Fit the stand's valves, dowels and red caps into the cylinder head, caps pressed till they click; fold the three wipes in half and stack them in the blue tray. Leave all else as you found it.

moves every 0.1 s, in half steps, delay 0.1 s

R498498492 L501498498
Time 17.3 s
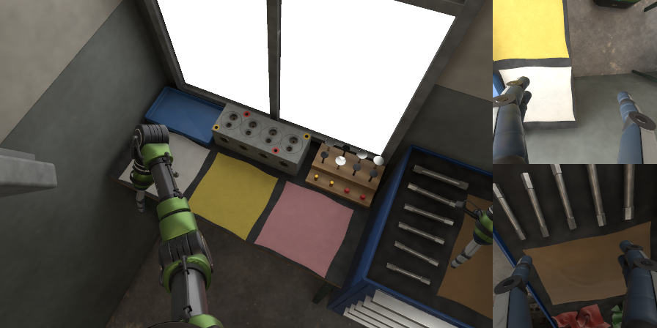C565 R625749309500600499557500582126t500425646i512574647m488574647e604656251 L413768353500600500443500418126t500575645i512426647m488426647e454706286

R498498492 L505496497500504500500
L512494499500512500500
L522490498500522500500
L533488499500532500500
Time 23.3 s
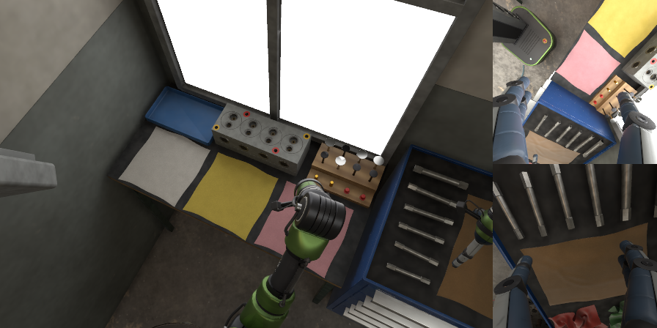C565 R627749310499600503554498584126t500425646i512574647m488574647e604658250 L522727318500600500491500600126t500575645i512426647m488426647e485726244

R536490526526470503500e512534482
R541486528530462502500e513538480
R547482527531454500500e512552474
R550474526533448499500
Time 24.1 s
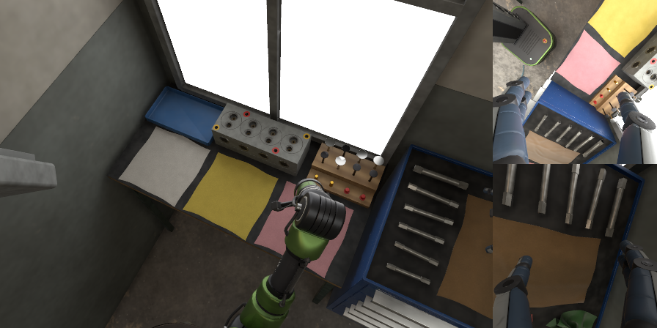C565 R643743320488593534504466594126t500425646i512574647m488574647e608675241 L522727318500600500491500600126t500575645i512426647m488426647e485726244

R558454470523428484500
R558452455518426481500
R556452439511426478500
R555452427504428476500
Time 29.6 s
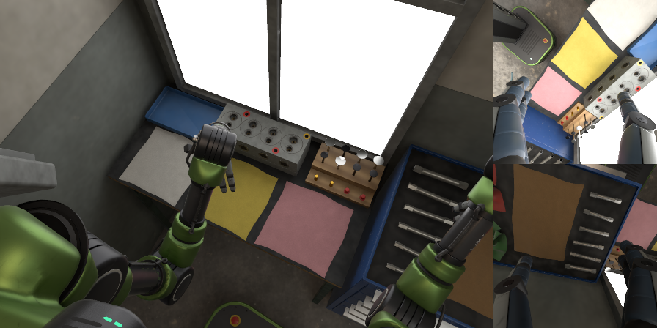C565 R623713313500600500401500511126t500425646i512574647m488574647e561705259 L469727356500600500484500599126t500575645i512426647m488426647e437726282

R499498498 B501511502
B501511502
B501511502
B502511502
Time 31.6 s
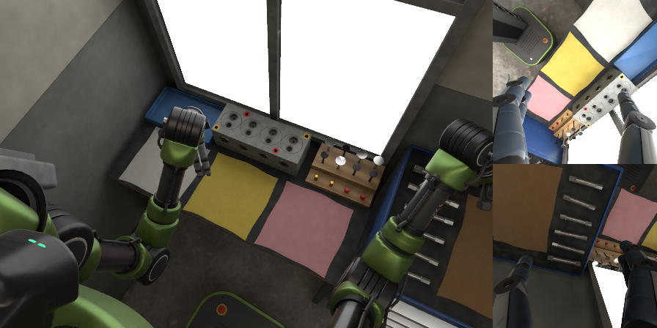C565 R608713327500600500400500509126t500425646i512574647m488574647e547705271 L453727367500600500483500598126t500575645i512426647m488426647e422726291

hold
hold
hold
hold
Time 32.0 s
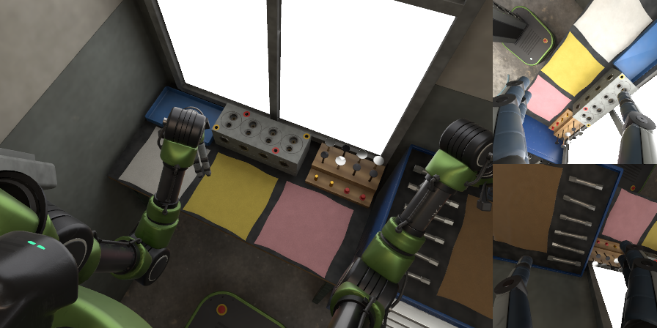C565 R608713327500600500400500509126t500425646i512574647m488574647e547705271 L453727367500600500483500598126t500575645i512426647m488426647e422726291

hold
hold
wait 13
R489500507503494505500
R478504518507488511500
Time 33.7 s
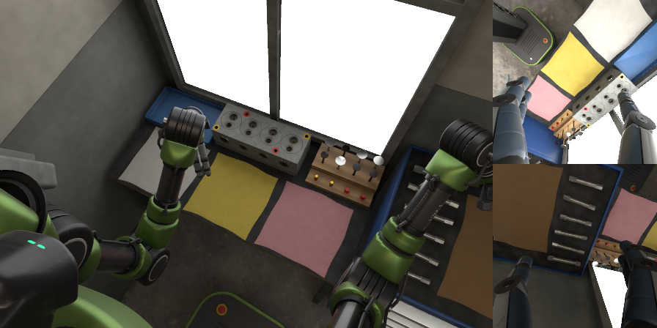C565 R608713327500600500400500509126t500425646i512574647m488574647e547705271 L453727367500600500483500598126t500575645i512426647m488426647e422726291

R465506532513482517500
R453508542518476522500
R446504546519474526500
R442502545519472526500
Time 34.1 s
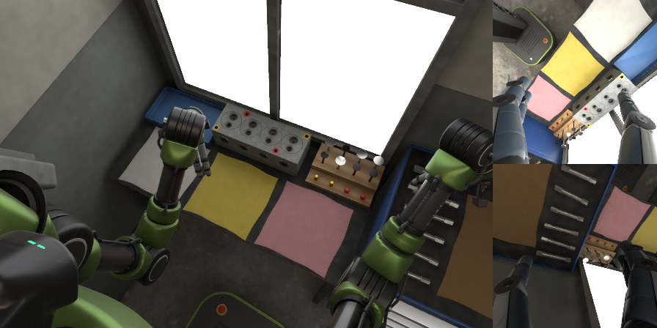C565 R602714333489599507401489497126t500425646i512574647m488574647e547705271 L453727367500600500483500598126t500575645i512426647m488426647e422726291

R441498541519472526500
R438496539522472527500
R437490536522472527500
R437486534522472527500
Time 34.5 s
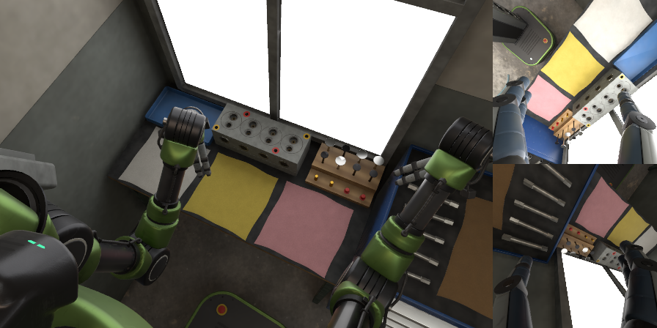C565 R591714341472595515405476478126t500425646i512574647m488574647e547705271 L453727367500600500483500598126t500575645i512426647m488426647e422726291

R436482530522472527500
R433480528522472527500
R434478524520472528500
R433474520519472526500
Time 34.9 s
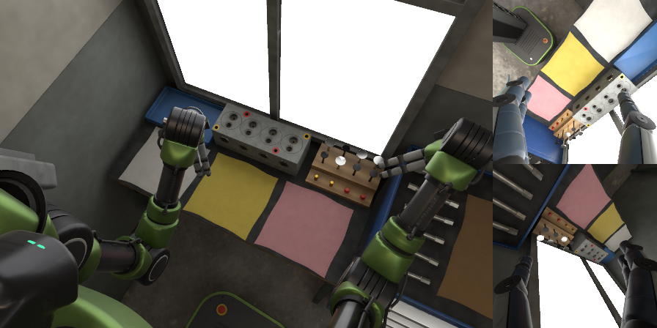C565 R580711347455587521415465459126t500425646i512574647m488574647e547705271 L453727367500600500483500598126t500575645i512426647m488426647e422726291

R434470516519472526500
R433468514522472527500
R434466509522472527500
R438462506520472528500
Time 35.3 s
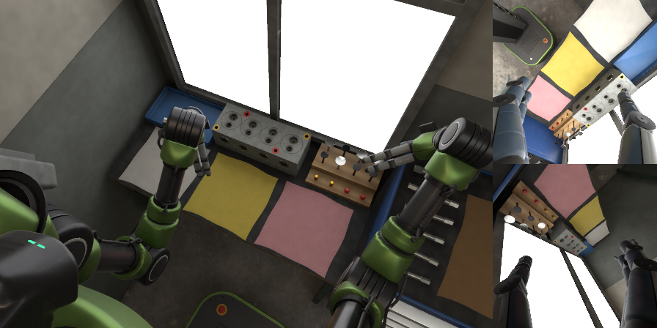C565 R568706350439576521430459442126t500425646i512574647m488574647e547705270 L453727367500600500483500598126t500575645i512426647m488426647e422726291

R441462503519474526500
R448462499517476524500
R458470497513480519500
R468476496510486514500
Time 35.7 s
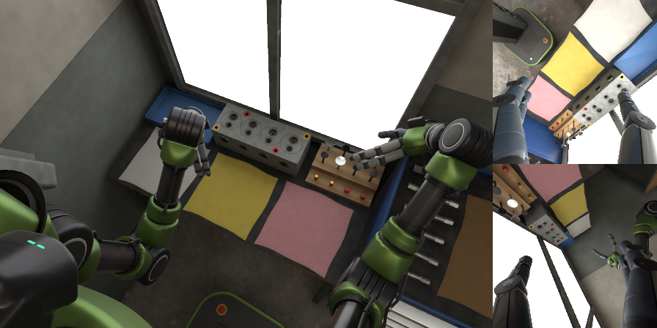C565 R558700351425564518446458427126t500425646i512574647m488574647e547705271 L453727367500600500483500598126t500575645i512426647m488426647e422726291

R481484497506492509500
hold
hold
hold
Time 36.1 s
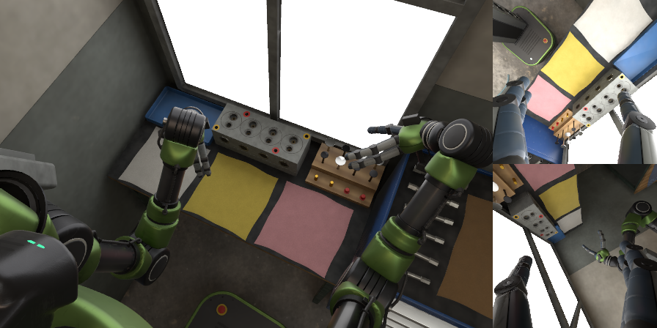C565 R555697351421559517452458423126t500425646i512574647m488574647e547705271 L453727367500600500483500598126t500575645i512426647m488426647e422726291

hold
R499502498 L499502498
R499510498e501510502 L499510498e501510502
R499524498e501522502 L499522498e501524504
R497538497e501538502 L498536499e501540504
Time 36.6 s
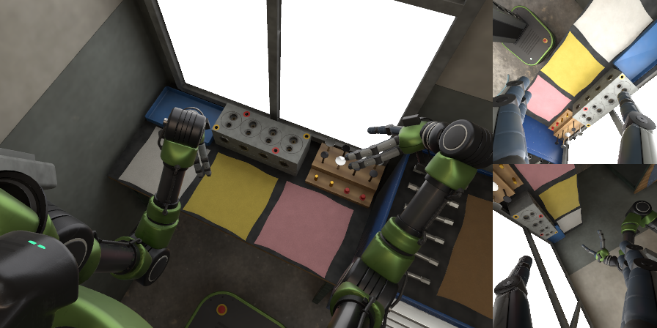C565 R555699351421559517452458423126t500425646i512574647m488574647e547706270 L453729367500600500483500598126t500575645i512426647m488426647e422727291

R498550499e500548500 L498550499e501548502
R498560499e498554499 L498562499e497552497
R499560498e499554498 L499562498e497554495
R499556496e499552498 L499558498e499552498
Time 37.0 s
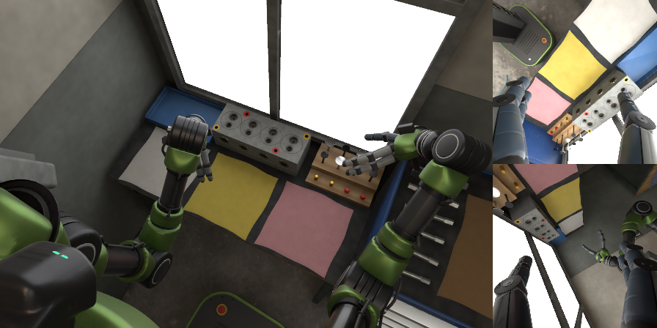C565 R555709351421559517452458423126t500425646i512574647m488574647e547715270 L453739367500600500482500598126t500575645i512426647m488426647e422736290

R499552496e500550500 L499552498e500552500
R499548498e501550502 L499548496e501550504
R498548499e501550502 L498548499e501552504
R498550499e501550502 L498550499e501552504
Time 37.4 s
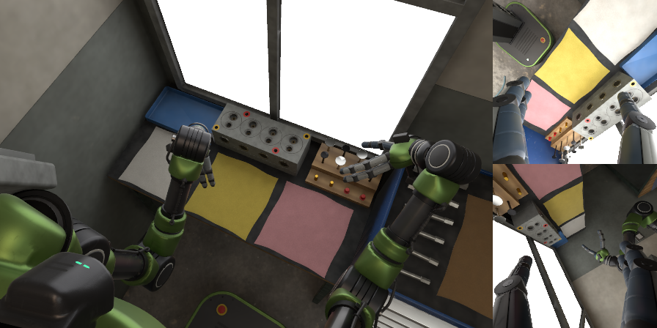C565 R555718351421559517452458423126t500425646i512574647m488574647e547724270 L453748367500600500483500598126t500575645i512426647m488426647e422745290

R498552499e501552502 L498552499e501552502
R499552498e501552502 L499552498e501552502
R499550498e501550502 L499550498e501552504
R499548496e502550501 L499548498e503552503
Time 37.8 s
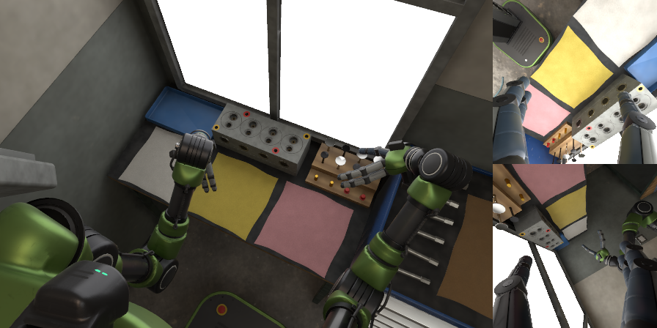C565 R555727351421559517452458423126t500425646i512574647m488574647e546733270 L453757367500600500483500598126t500575645i512426647m488426647e422754290

R499548498e501550502 L499548498e503552503
R498550499e501550502 L499550498e501552502
R498550499e501550502 L499550498e501552502
R498548499e501550502 L498550499e501552504
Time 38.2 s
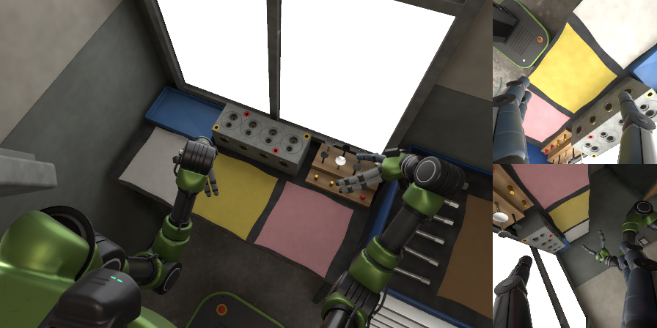C565 R555736351421559517452458423126t500425646i512574647m488574647e546742270 L453766367500600500483500598126t500575645i512426647m488426647e422763290

R499542498e503548505 L498542499e504552507
R499530498e503538505 L498532499e505544511
R499516498
L499506498
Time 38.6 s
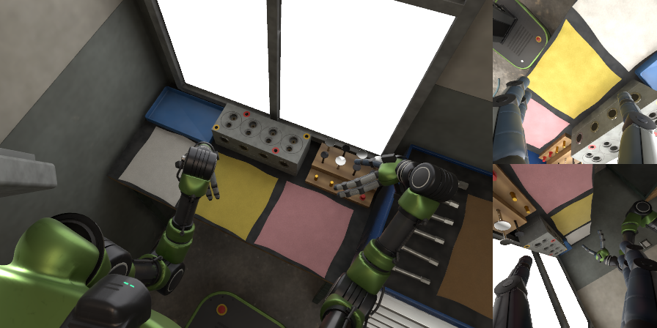C565 R555742351421559517452458423126t500425646i512574647m488574647e547749271 L453772367500600500483500598126t500575645i512426647m488426647e422771291

hold
hold
hold
hold
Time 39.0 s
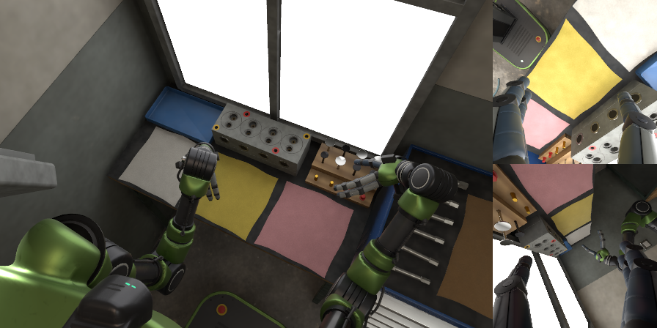C565 R555742351421559517452458423126t500425646i512574647m488574647e547749271 L453772367500600500483500598126t500575645i512426647m488426647e422771291

R505502497497504495500 Lt500497500i500503500m500503500
R513504494495508489500 Lt500489500i500511500m500511500
R522508490488512480500 Lt500488500i500512500m500512500
R528512488485516475500 Lt500489500i500511500m500511500
R533514485482518472500 Lt500489500i500511500m500511500
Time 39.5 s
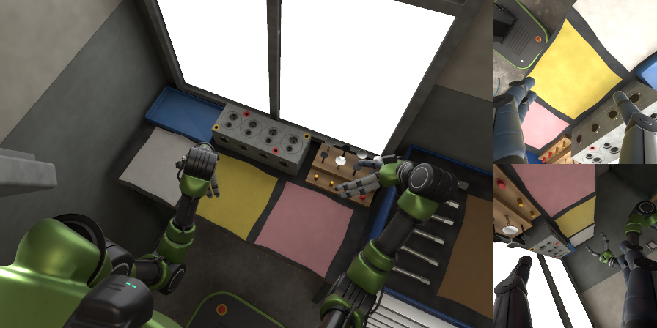C565 R558743350426565518445458428126t500425646i512574647m488574647e547749271 L453772367500600500483500598110t500564646i512437647m488437647e422771291

R537514484484520471500 Lt500489500i500511500m500511500
R538512479484520471500 Lt500489500i500511500m500511500
R537512477484520473500 Lt500489500i500511500m500511500
R536510474483520474500 Lt500489500i500511500m500511500
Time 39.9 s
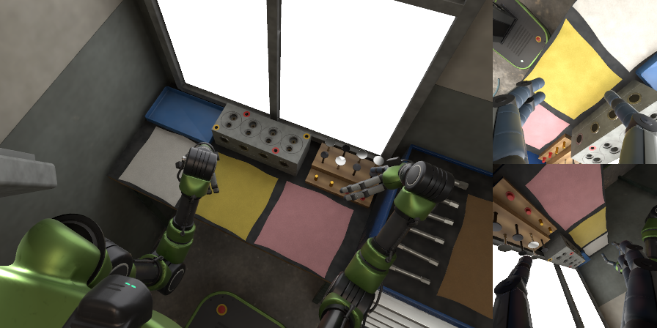C565 R564746347441578519430462439126t500425646i512574647m488574647e546750271 L453772367500600500483500598084t500551646i512450647m488450647e422771291

R538508473483522474500 Lt500489500i500511500m500511500
R538506471483522474500 Lt500489500i500512500m500512500
R537506469483522474500 Lt500488500i500512500m500512500
R536506465483522474500 Lt500498499i500502499m500502499
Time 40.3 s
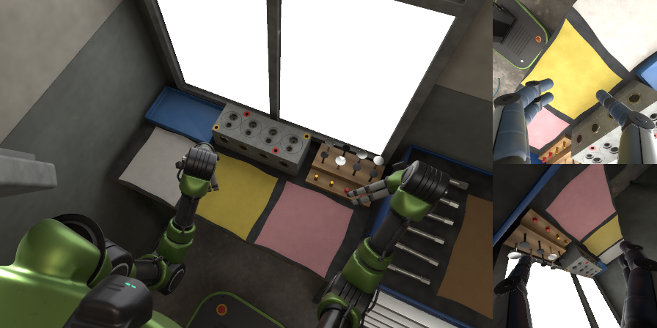C565 R572748343456588517418468453126t500425646i512574647m488574647e545750272 L453772367500600500483500598057t500538646i512464647m488464647e422771291

R536506463484524473500 Lt500489497i500509498m500509498
R535504460485524475500 Lt500497500i500502500m500502500
R535504460485524475500 Lt500488498i500509499m500509499
R532502458483524476500 Lt500500501i500501501m500501501
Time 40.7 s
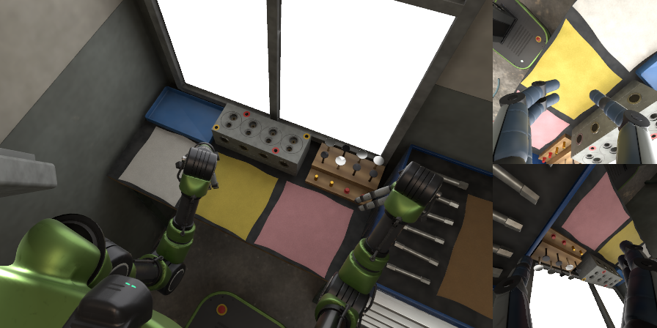C565 R578749336472595513408477468126t500425646i512574647m488574647e543751271 L453772367500600500483500598042t500529645i512470646m488470646e422771291

R530502457483526476500 Lt500494499i500505499m500505499
R529500455484526477500 Lt500503502i500499501m500499501
R526500451486526477500 Lt500503501
R523500454486524479500
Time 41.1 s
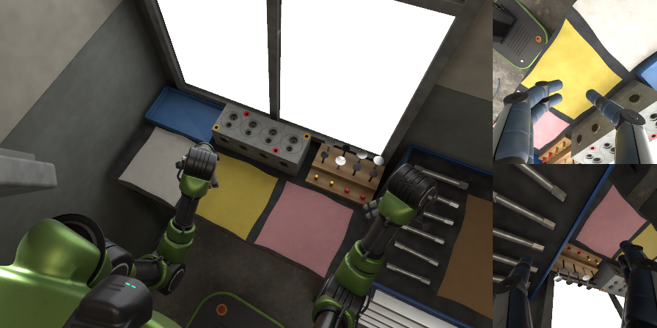C565 R584750329487599507402488484126t500425646i512574647m488574647e541753270 L453772367500600500483500598036t500526645i512473646m488473646e422771291

R518502458488522480500 Li500499500m500499500
R513504465490518486500
R509506473493514489500
R505504482
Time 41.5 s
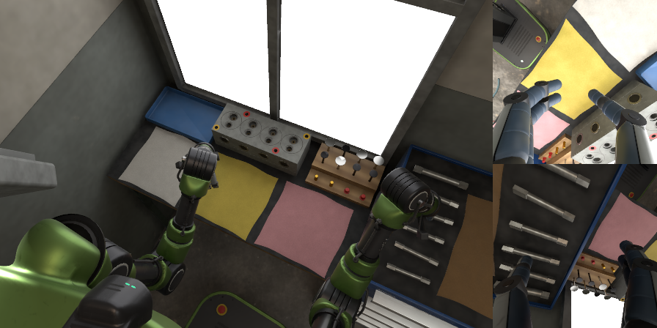C565 R588750322498600501400498497126t500425646i512574647m488574647e539755268 L453772367500600500483500598040t500529646i512472647m488472647e422771291

R502502491497504497500
hold
hold
hold
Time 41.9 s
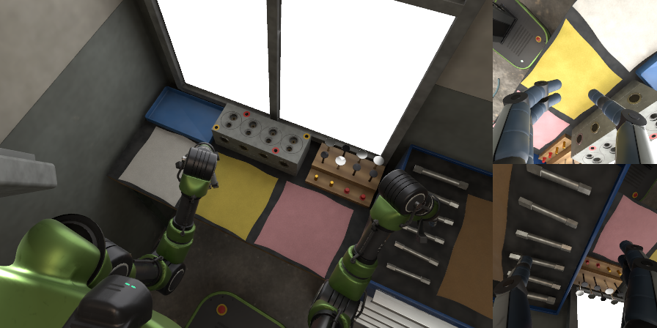C565 R588751320500600500400500500126t500425646i512574647m488574647e538755268 L453772367500600500483500598040t500529646i512472647m488472647e422771291

B500500501
B500501510
B501502526
B501504545
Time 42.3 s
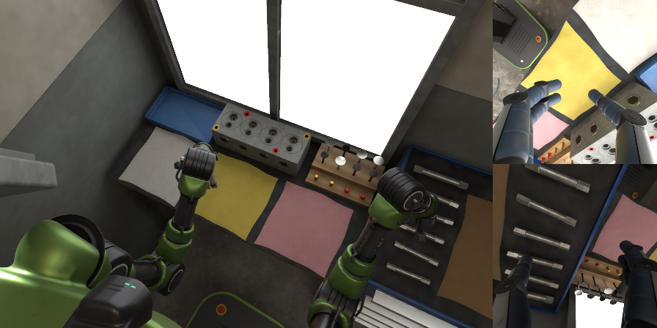C565 R586751325499600500400499497126t500425646i512574647m488574647e537755271 L449772367500600500479500598040t500529646i512472647m488472647e420771291

B501505558
B501506565
B502506564
B501505556
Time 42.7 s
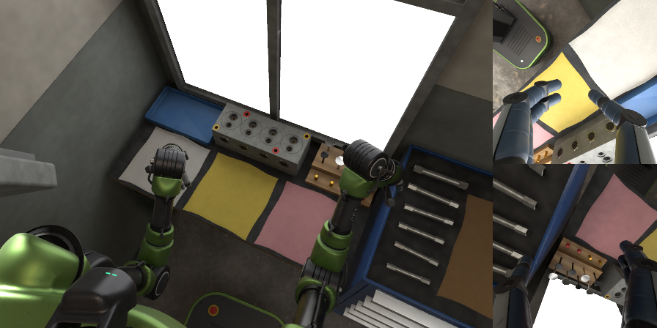C565 R565751348500600499402500479126t500425646i512574647m488574647e527755287 L423772366500600500463500593040t500529646i512472647m488472647e409771286

B501504542
B500502523
B502502513
B504505518
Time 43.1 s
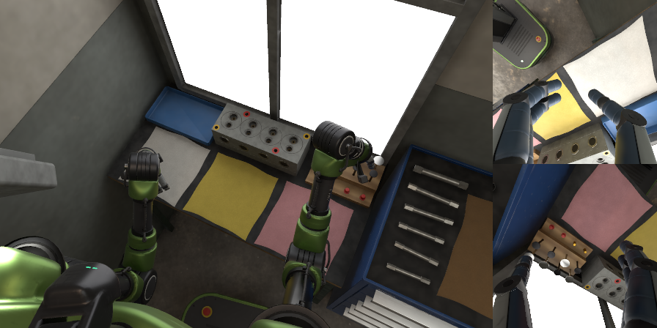C565 R554751358500600499404500471126t500425646i512574647m488574647e521755294 L411772364500600500455500589040t500529646i512472647m488472647e404771283

B509511535
B512517552
B514520563
B515521567
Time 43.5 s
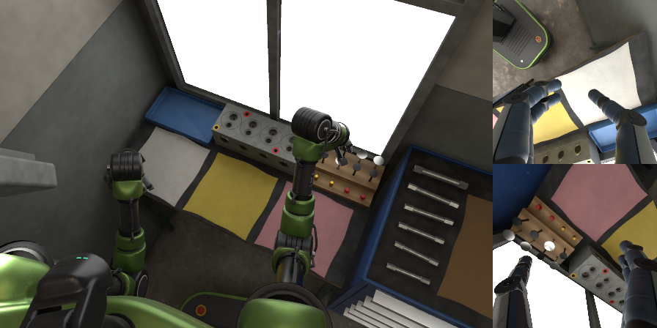C565 R532751377500600499409499459126t500425646i512574647m488574647e508755308 L390772363500600500444500583040t500529646i512472647m488472647e393771282

B515521565
B513518557
B509513544
B506507526
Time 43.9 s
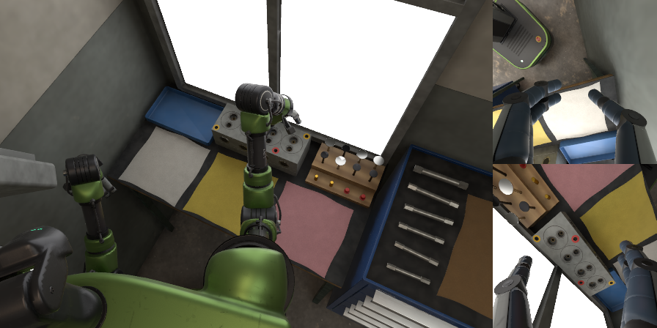C565 R501751395500600499417500445126t500425646i512574647m488574647e489755323 L362773359500600500431500572040t500529646i512472647m488472647e380771279

hold
hold
hold
hold
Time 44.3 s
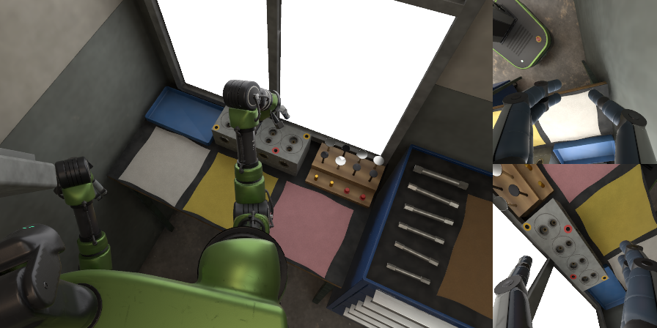C565 R499751396500600499418500443126t500425646i512574647m488574647e487755325 L361772358500600500430500571040t500529646i512472647m488472647e379771278

hold
hold
hold
hold
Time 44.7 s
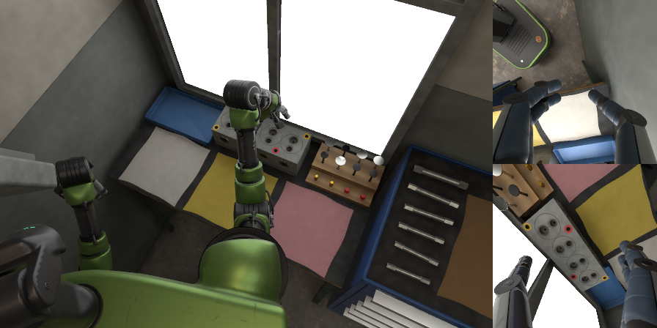C565 R498751397500600499418500443126t500425646i512574647m488574647e487755325 L360772358500600500430500571040t500529646i512472647m488472647e379771278

hold
R515502494500504500500t500507500i500493500m500493500
R531506492500510500500t500512500i500488500m500488500
R554510485500516500500t500511500i500489500m500489500
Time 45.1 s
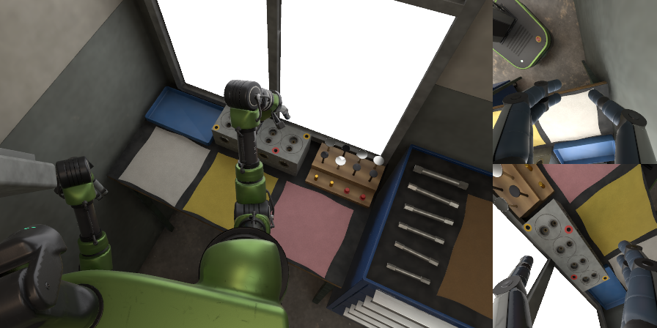C565 R500751396500600499417500445118t500432646i512567647m488567647e488755325 L360772358500600500430500571040t500529646i512472647m488472647e379771278

R568514482500520500500t500511499i500490499m500490499
R579516479500524500500t500511500i500489500m500489500
R582516480500526500500t500511500i500489500m500489500
R582516480502526499500t500512500i500488500m500488500
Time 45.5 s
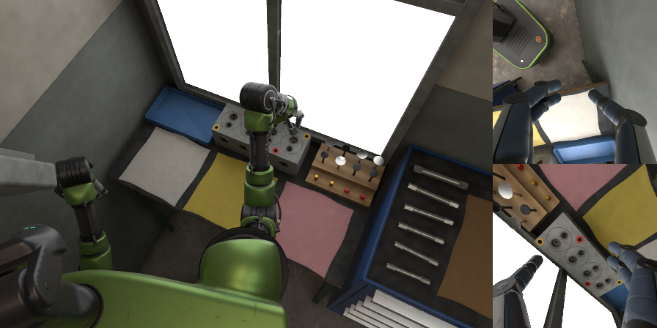C565 R513754393499600499410499457091t500446646i512553647m488553647e493757323 L361772358500600500430500571040t500529646i512472647m488472647e379771278

R580516481502524499500t500511500i500489500m500489500
R579516479499524498500t500511500i500489500m500489500
R579516479499524498500t500512500i500488500m500488500
R579516479499524498500t500512500i500488500m500488500
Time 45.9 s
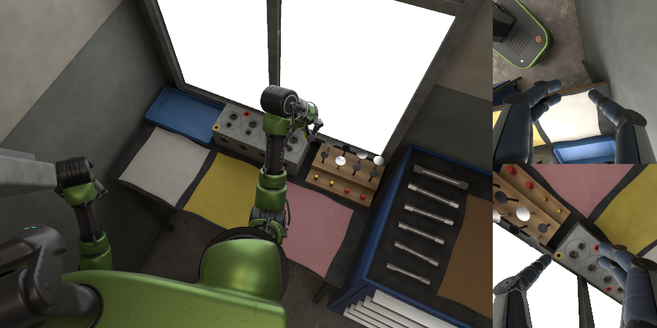C565 R527757390500600500405500470064t500459646i512540647m488540647e499758320 L360772358500600500430500571040t500529646i512472647m488472647e379771278

R580518481500524500500t500512500i500488500m500488500
R580516481500526500500t500503500i500498500m500498500
R578516481502524499500t500511497i500491498m500491498
R571514481501522498500t500503500i500498500m500498500
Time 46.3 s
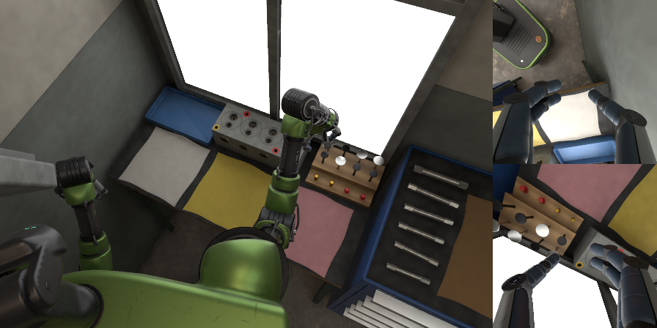C565 R541760387499600500401499485044t500470645i512530647m488531647e504758319 L361772358500600500430500571040t500529646i512472647m488472647e379771278

R564512483501520498500t500511497i500492498m500492498
R550508486500516500500t500500501i500498501m500498501
R537506490500512500500t500505499i500495499m500495499
R521504492t500511497i500491498m500491498
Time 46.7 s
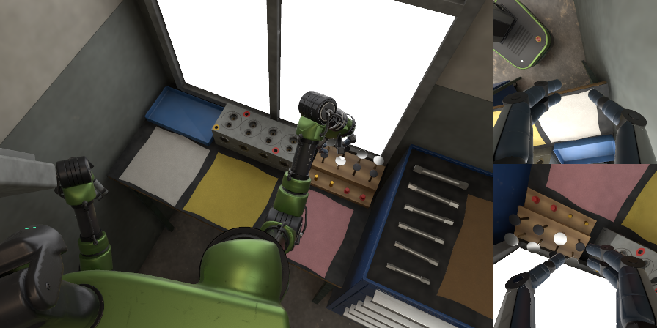C565 R550762384499600500400499495032t500476645i512525646m488525646e508757318 L361772358500600500430500571040t500529646i512472647m488472647e379771278

Rt500497501i500501501m500501501
Rt500494502i500503501m500503501
hold
hold
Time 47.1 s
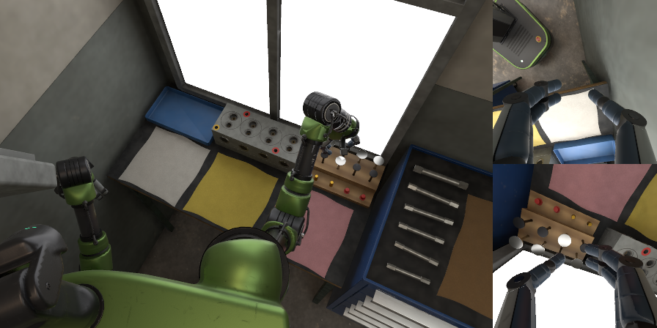C565 R551763384500600500400500496033t500474645i512525646m488525646e509757318 L361772358500600500430500571040t500529646i512472647m488472647e379771278

R496504501500498500500
R493512504500492500500
R490524509500486500500
R487532512500482500500
R485536512502480499500
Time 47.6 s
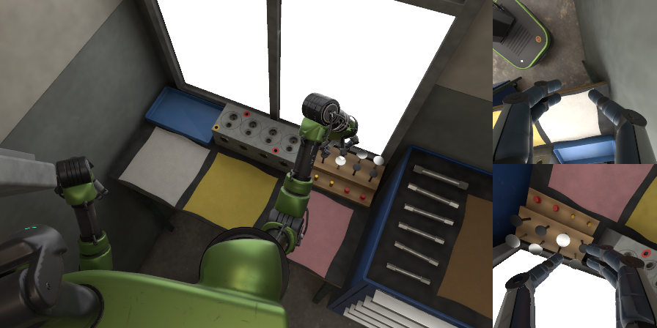C565 R550766385500600500400500491034t500474646i512525646m488525646e507758317 L361772358500600500430500571040t500529646i512472647m488472647e379771278

R483536513502480499500
R483536513502480499500
R485536514500480500500
R487534512500480500500
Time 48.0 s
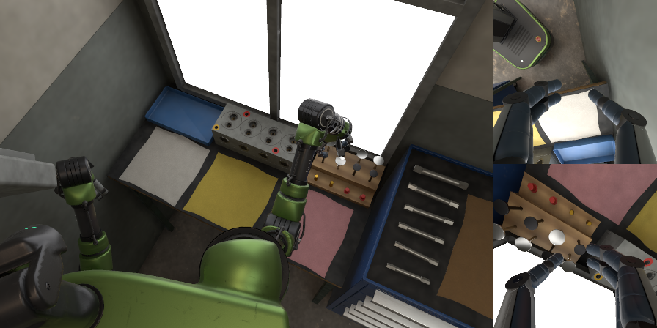C565 R548772388500600500402500479034t500474646i512525646m488525646e505760314 L361772358500600500430500571040t500529646i512472647m488472647e379771278

R488530509500482500500
R489522507502486499500
R491516506502490499500
hold
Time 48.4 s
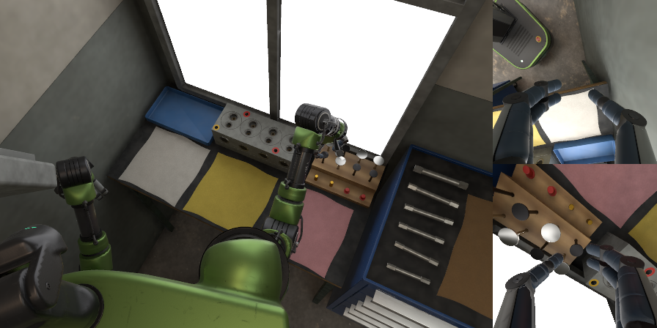C565 R546777390500600500405500469034t500474646i512525646m488525646e504762312 L361772358500600500430500571040t500529646i512472647m488472647e379771278

hold
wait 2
R499500498
R499506498
R499510498
